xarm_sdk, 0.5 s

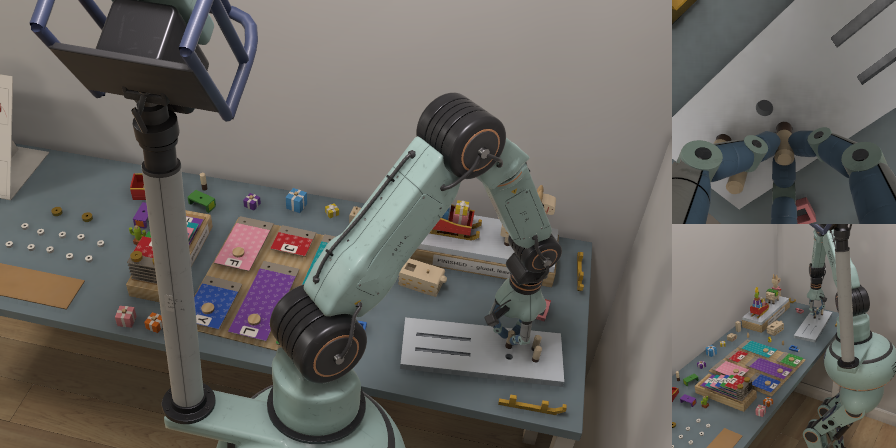R 274 -314 55, -2 2 -100, 90 44 -1, 7, tips 0 -12 145, 10 6 145, -9 5 146. Base. Camera -798 -230 1354, 69 18 -70, 24 -97 -1
arm.set_servo_cartesian([274.5, -314.0, 55.0, -179.6, -1.2, 116.3])
arm.set_gripper_position(40)
arm.move_thumb(0.0, -11.7, 145.1)
arm.move_index(10.4, 6.4, 145.4)
arm.move_middle(-8.7, 5.0, 145.5)
base.move(0.0, 0.0, 0.0)

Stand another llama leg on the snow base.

arm.set_servo_cartesian([274.4, -313.6, 42.2, -179.6, -1.2, 116.3])
arm.set_gripper_position(155)
arm.move_thumb(0.0, 12.5, 128.9)
arm.move_index(-19.7, -13.4, 117.5)
arm.move_middle(23.1, -12.1, 117.6)
base.move(-0.1, 0.0, 0.0)
